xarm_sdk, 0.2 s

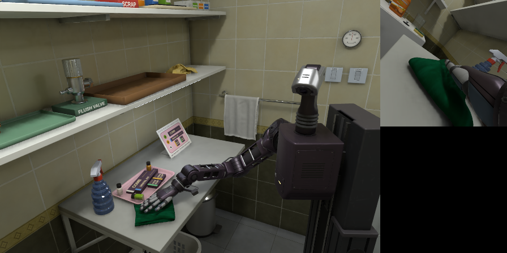R 569 -57 839, 31 22 -93, 76 53 38, 23, tips 47 87 62, 22 117 85, 4 129 85, -15 121 82, -33 101 75. Base. Camera 350 797 1564, 9 -93 -37, -100 -8 -4
arm.set_servo_cartesian([569.0, -57.4, 839.4, 157.9, 0.0, 125.2])
arm.set_gripper_position(246)
arm.move_thumb(46.7, 87.3, 62.2)
arm.move_index(22.0, 117.4, 85.3)
arm.move_middle(3.7, 128.9, 85.0)
arm.move_ring(-14.6, 121.4, 82.3)
arm.move_little(-33.0, 100.8, 74.7)
base.move(0.0, 0.0, 0.0)

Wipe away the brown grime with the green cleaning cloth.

arm.set_servo_cartesian([569.2, -57.3, 814.0, 157.9, 0.0, 125.1])
arm.set_gripper_position(253)
arm.move_thumb(46.9, 87.2, 62.1)
arm.move_index(22.7, 119.1, 82.3)
arm.move_middle(3.7, 128.8, 86.5)
arm.move_ring(-14.7, 121.5, 82.2)
arm.move_little(-33.5, 102.6, 72.1)
